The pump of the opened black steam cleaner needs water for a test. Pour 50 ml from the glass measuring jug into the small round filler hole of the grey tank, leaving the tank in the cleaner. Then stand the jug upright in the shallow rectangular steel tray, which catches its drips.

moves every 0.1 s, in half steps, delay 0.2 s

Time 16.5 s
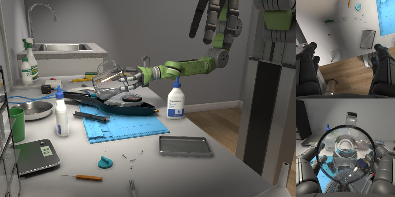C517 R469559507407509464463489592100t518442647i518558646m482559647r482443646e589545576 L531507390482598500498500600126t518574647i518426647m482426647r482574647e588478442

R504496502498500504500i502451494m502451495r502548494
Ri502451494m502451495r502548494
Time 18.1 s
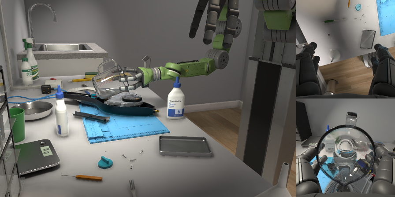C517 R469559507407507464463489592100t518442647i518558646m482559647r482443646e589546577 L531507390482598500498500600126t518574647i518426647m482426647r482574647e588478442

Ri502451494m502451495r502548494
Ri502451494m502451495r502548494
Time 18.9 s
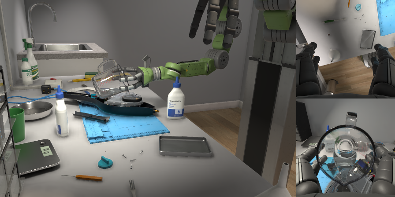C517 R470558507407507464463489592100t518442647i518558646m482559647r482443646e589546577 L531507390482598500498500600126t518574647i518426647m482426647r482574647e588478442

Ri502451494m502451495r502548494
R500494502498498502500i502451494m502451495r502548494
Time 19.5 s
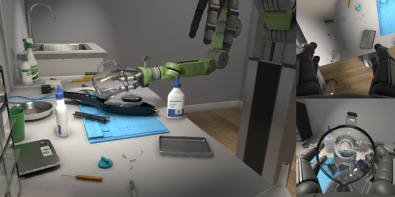C517 R469558507407507463463490592100t518442647i518558646m482559647r482443646e589546577 L531507390482598500498500600126t518574647i518426647m482426647r482574647e588478442

R502496502502500500500i502451494m502451495r502548494
R500496502502500496500i502451494m502451495r502548494
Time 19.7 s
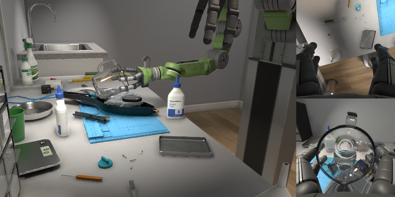C517 R469558507407506463462490592100t518442647i518558646m482559647r482443646e589546577 L531507390482598500498500600126t518574647i518426647m482426647r482574647e588478442

R498496500502500492500i502451494m502451495r502548494
R494494502504500490500i502451494m502451495r502548494
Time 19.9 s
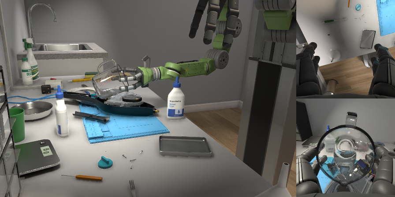C517 R469559507407507463462489592100t518442647i518558646m482559647r482443646e589545577 L531507390482598500498500600126t518574647i518426647m482426647r482574647e588478442

R494488500504500490500i502451494m502451495r502548494
R494486500504500488500i502451494m502451495r502548494e488474492
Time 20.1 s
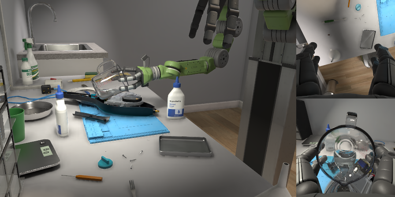C517 R469559506408511463462490592100t518442647i518558646m482559647r482443646e588543576 L531507390482598500498500600126t518574647i518426647m482426647r482574647e588478442

R494486498504500488500i502451494m502451495r502548494
R494482500504500490500i502451494m502451495r502548494
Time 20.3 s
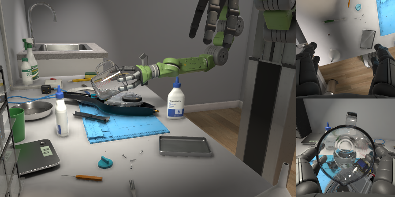C517 R468558506408515463462490592100t518442647i518558646m482559647r482443646e587540576 L531507390482598500498500600126t518574647i518426647m482426647r482574647e588478442

R496482500504500490500i502451494m502451495r502548494
R498482500504500492500i502451494m502451495r502548494
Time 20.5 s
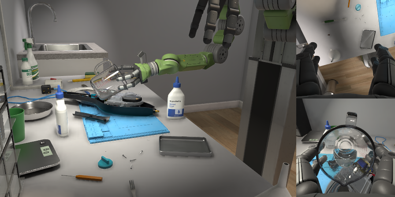C517 R467557506409521464461490592100t518442647i518558646m482559647r482443646e586538575 L531506390482598500498500600126t518574647i518426647m482426647r482574647e588478442

R500488502502500494500i502451494m502451495r502548494
Ri502451494m502451495r502548494
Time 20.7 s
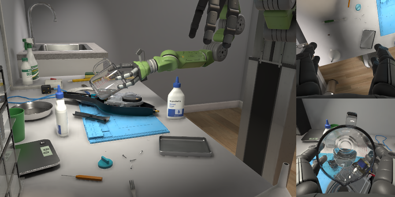C517 R467556506410525464461490591100t518442647i518558646m482559647r482443646e585535574 L531507390482598500498500600126t518574647i518426647m482426647r482574647e588478442

R502494504i502451494m502451495r502548494
R502494502500500502500i502451494m502451495r502548494
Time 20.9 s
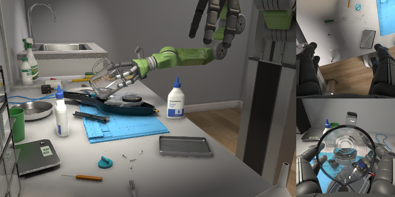C517 R466555505411528464460490591100t518442647i518558646m482559647r482443646e585533574 L531507390482598500498500600126t518574647i518426647m482426647r482574647e588478442

Ri502451494m502451495r502548494
Ri502451494m502451495r502548494
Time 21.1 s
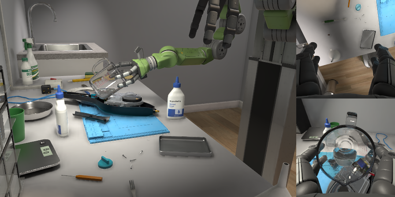C517 R466555505411529464460490591100t518442647i518558646m482559647r482443646e585533574 L531507390482598500498500600126t518574647i518426647m482426647r482574647e588478442

Ri502451494m502451495r502548494
Ri502451494m502451495r502548494
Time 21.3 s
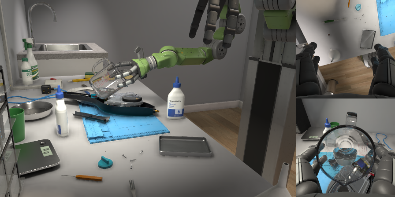C517 R466555505411529465460490591100t518442647i518558646m482559647r482443646e585533574 L531507390482598500498500600126t518574647i518426647m482426647r482574647e588478442

Ri502451494m502451495r502548494
Ri502451494m502451495r502548494
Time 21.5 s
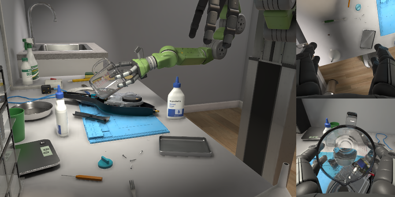C517 R466555505411529465460490591100t518442647i518558646m482559647r482443646e585533574 L531507390482598500498500600126t518574647i518426647m482426647r482574647e588478442

Ri502451494m502451495r502548494
Ri502451494m502451495r502548494
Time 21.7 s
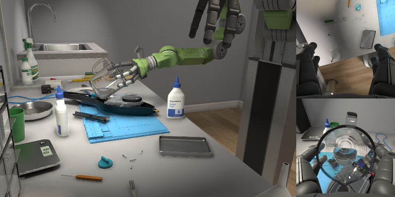C517 R466555505411529465460490591100t518442647i518558646m482559647r482443646e585533574 L531507390482598500498500600126t518574647i518426647m482426647r482574647e588478442

Ri502451494m502451495r502548494
Ri502451494m502451495r502548494
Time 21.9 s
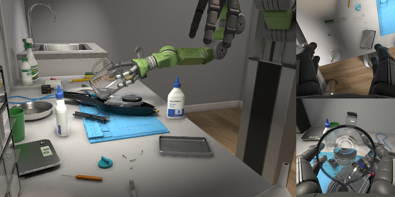C517 R466555505411529465460490591100t518442647i518558646m482559647r482443646e585533574 L531507390482598500498500600126t518574647i518426647m482426647r482574647e588478442

Ri502451494m502451495r502548494
Ri502451494m502451495r502548494
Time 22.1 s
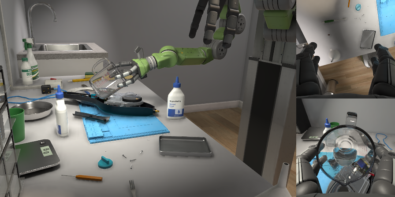C517 R466555505411529465460490591100t518442647i518558646m482559647r482443646e585533574 L531507390482598500498500600126t518574647i518426647m482426647r482574647e588478442

Ri502451494m502451495r502548494
Ri502451494m502451495r502548494
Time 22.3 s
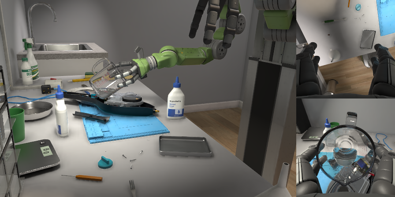C517 R466555505411529465460490591100t518442647i518558646m482559647r482443646e585533574 L531507390482598500498500600126t518574647i518426647m482426647r482574647e588478442

Ri502451494m502451495r502548494
Ri502451494m502451495r502548494
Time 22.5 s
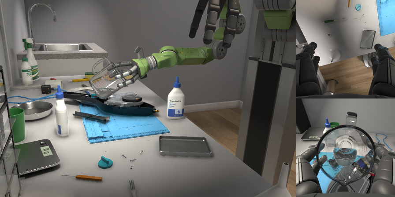C517 R466555505411529465460490591100t518442647i518558646m482559647r482443646e585533574 L531507390482598500498500600126t518574647i518426647m482426647r482574647e588478442

Ri502451494m502451495r502548494
Ri502451494m502451495r502548494
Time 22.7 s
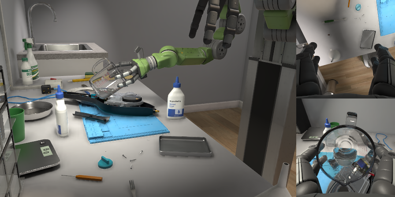C517 R466555505411529465460490591100t518442647i518558646m482559647r482443646e585533574 L531507390482598500498500600126t518574647i518426647m482426647r482574647e588478442

Ri502451494m502451495r502548494
Ri502451494m502451495r502548494
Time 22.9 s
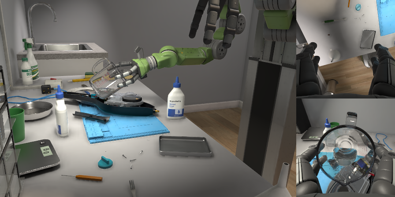C517 R466555505411529465460490591100t518442647i518558646m482559647r482443646e585533574 L531507390482598500498500600126t518574647i518426647m482426647r482574647e588478442

Ri502451494m502451495r502548494
Ri502451494m502451495r502548494
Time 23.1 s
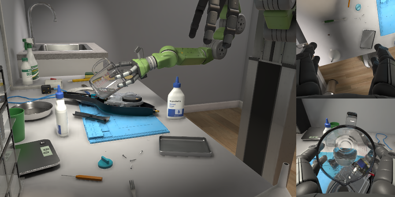C517 R466555505411529465460490591100t518442647i518558646m482559647r482443646e585533574 L531507390482598500498500600126t518574647i518426647m482426647r482574647e588478442

Ri502451494m502451495r502548494
Ri502451494m502451495r502548494
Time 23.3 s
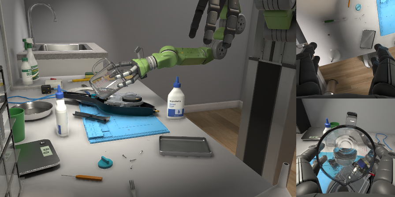C517 R466555505411529465460490591100t518442647i518558646m482559647r482443646e585533574 L531507390482598500498500600126t518574647i518426647m482426647r482574647e588478442

Ri502451494m502451495r502548494
Ri502451494m502451495r502548494
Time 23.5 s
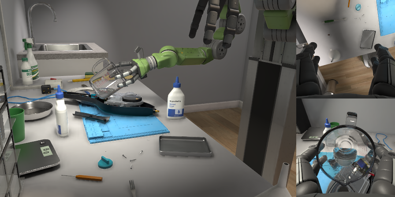C517 R466555505411529465460490591100t518442647i518558646m482559647r482443646e585533574 L531507390482598500498500600126t518574647i518426647m482426647r482574647e588478442

Ri502451494m502451495r502548494
Ri502451494m502451495r502548494
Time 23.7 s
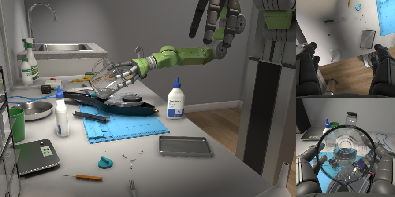C517 R466555505411529465460490591100t518442647i518558646m482559647r482443646e585533574 L531507390482598500498500600126t518574647i518426647m482426647r482574647e588478442

Ri502451494m502451495r502548494
Ri502451494m502451495r502548494
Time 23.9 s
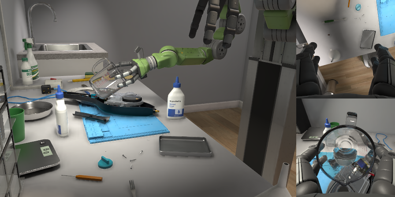C517 R466555505411529465460490591100t518442647i518558646m482559647r482443646e585533574 L531507390482598500498500600126t518574647i518426647m482426647r482574647e588478442

Ri502451494m502451495r502548494
Ri502451494m502451495r502548494
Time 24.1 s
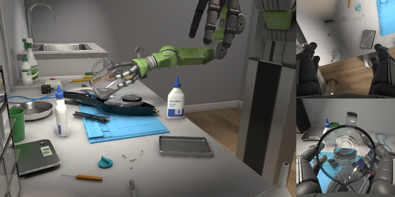C517 R466555505411529465460490591100t518442647i518558646m482559647r482443646e585533574 L531507390482598500498500600126t518574647i518426647m482426647r482574647e588478442

Ri502451494m502451495r502548494
Ri502451494m502451495r502548494
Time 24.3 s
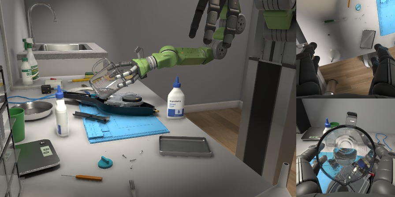C517 R466555505411529465460490591100t518442647i518558646m482559647r482443646e585533574 L531507390482598500498500600126t518574647i518426647m482426647r482574647e588478442

Ri502451494m502451495r502548494
Ri502451494m502451495r502548494
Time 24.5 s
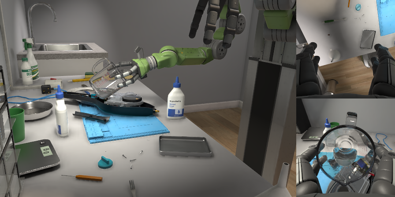C517 R466555505411529465460490591100t518442647i518558646m482559647r482443646e585533574 L531507390482598500498500600126t518574647i518426647m482426647r482574647e588478442

Ri502451494m502451495r502548494
Ri502451494m502451495r502548494
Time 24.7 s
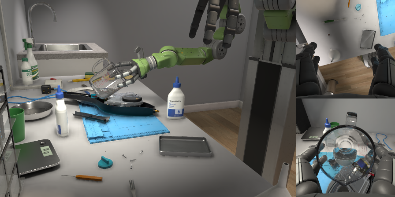C517 R466555505411529465460490591100t518442647i518558646m482559647r482443646e585533574 L531507390482598500498500600126t518574647i518426647m482426647r482574647e588478442

Ri502451494m502451495r502548494
Ri502451494m502451495r502548494
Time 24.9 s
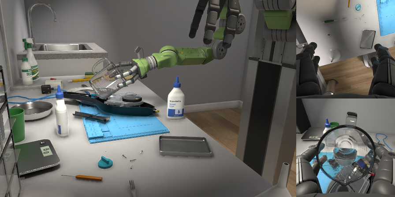C517 R466555505411529465460490591100t518442647i518558646m482559647r482443646e585533574 L531507390482598500498500600126t518574647i518426647m482426647r482574647e588478442

Ri502451494m502451495r502548494
Ri502451494m502451495r502548494
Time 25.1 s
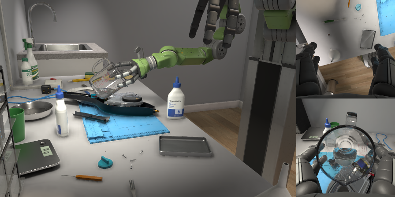C517 R466555505411529465460490591100t518442647i518558646m482559647r482443646e585533574 L531507390482598500498500600126t518574647i518426647m482426647r482574647e588478442

Ri502451494m502451495r502548494
Ri502451494m502451495r502548494
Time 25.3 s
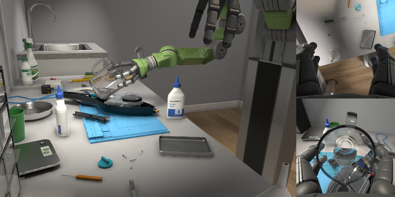C517 R466555505411529465460490591100t518442647i518558646m482559647r482443646e585533574 L531507390482598500498500600126t518574647i518426647m482426647r482574647e588478442

Ri502451494m502451495r502548494
Ri502451494m502451495r502548494
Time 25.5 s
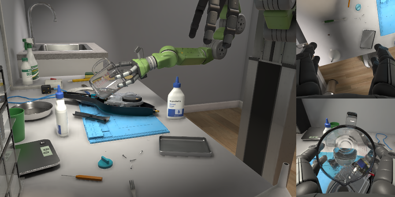C517 R466555505411529465460490591100t518442647i518558646m482559647r482443646e585533574 L531507390482598500498500600126t518574647i518426647m482426647r482574647e588478442

Ri502451494m502451495r502548494
R502490502i502451494m502451495r502548494
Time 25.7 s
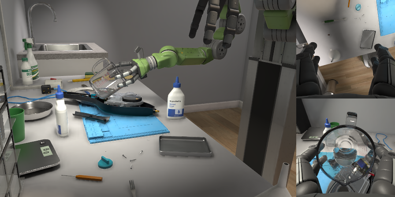C517 R466555505411529465460490591100t518442647i518558646m482559647r482443646e585533574 L531507390482598500498500600126t518574647i518426647m482426647r482574647e588478442

R504484500i502451494m502451495r502548494
R514478492500500498500i502451494m502451495r502548494
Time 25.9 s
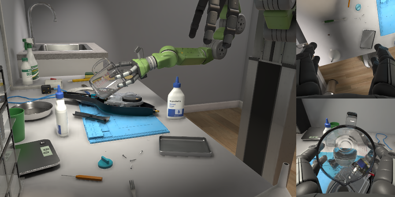C517 R466555505411529465460490591100t518442647i518558646m482559647r482443646e585533574 L531507390482598500498500600126t518574647i518426647m482426647r482574647e588478442

R526474481502500494500i502451494m502451495r502548494
R533472471506500488500i502451494m502451495r502548494
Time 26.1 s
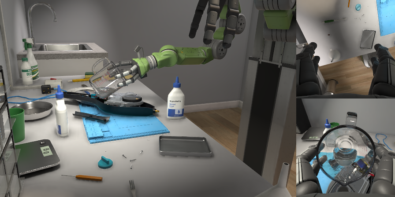C517 R466554505411529465460490591100t518442647i518558646m482559647r482443646e585533574 L531507390482598500498500600126t518574647i518426647m482426647r482574647e588478442

R535474463507500480500i502451494m502451495r502548494
R535474459509500474500i502451494m502451495r502548494
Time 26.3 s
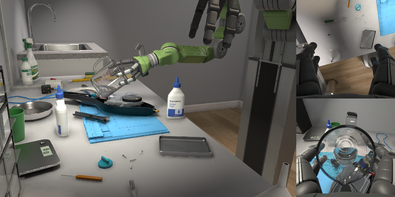C517 R469552503412531465460490591100t518442647i518558646m482559647r482443646e585532573 L531507390482598500498500600126t518574647i518426647m482426647r482574647e588478442

R535474459511500470500i502451494m502451495r502548494
R531478461513500468500i502451494m502451495r502548494
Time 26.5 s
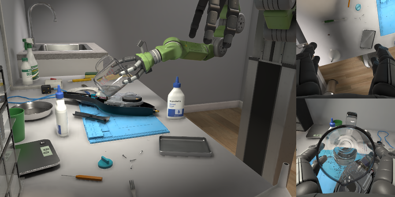C517 R472550500414539466460490591100t518442647i518558646m482559647r482443646e584529572 L531507390482598500498500600126t518574647i518426647m482426647r482574647e588478442

R529480463513498466500i502451494m502451495r502548494
R525480465511498466500i502451494m502451495r502548494
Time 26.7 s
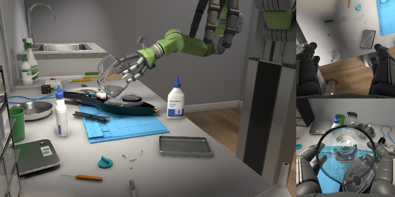C517 R476548495419549468459491591100t518442647i518558646m482559647r482443646e582526569 L531507390482598500498500600126t518574647i518426647m482426647r482574647e588478442

R525482465511500466500i502451494m502451495r502548494
R523484465513500468500i502451494m502451495r502548494
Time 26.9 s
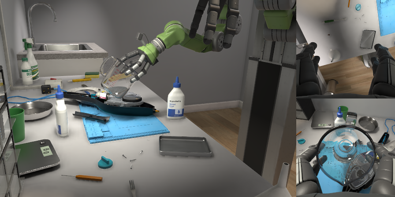C517 R479547491426561471458491590100t518442647i518558646m482559647r482443646e578522565 L531507390482598500498500600126t518574647i518426647m482426647r482574647e588478442

R523484465513500468500i502451494m502451495r502548494
R525486463511500466500i502451494m502451495r502548494
